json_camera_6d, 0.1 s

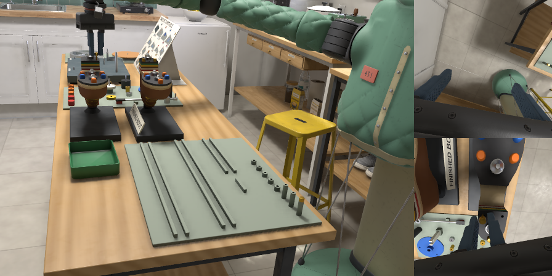R -363 -281 1310, -8 92 38, -82 16 -55, 18. L 403 -15 494, -7 92 39, -45 -38 81, 110. Base. Camera 1306, 7 -92 -39
{"right": {"position": [-0.363, -0.281, 1.310], "rotation": [0.568, 0.353, -0.744, -0.819, 0.156, -0.552], "gripper": 0.018}, "left": {"position": [0.403, -0.015, 0.494], "rotation": [-0.891, 0.119, -0.437, -0.448, -0.375, 0.811], "gripper": 0.110}, "base": [0.000, 0.000, 0.000]}

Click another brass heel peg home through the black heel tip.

{"right": {"position": [-0.363, -0.285, 1.308], "rotation": [0.568, 0.354, -0.743, -0.819, 0.154, -0.552], "gripper": 0.025}, "left": {"position": [0.403, -0.015, 0.494], "rotation": [-0.891, 0.118, -0.437, -0.448, -0.375, 0.812], "gripper": 0.110}, "base": [0.000, 0.000, 0.000]}
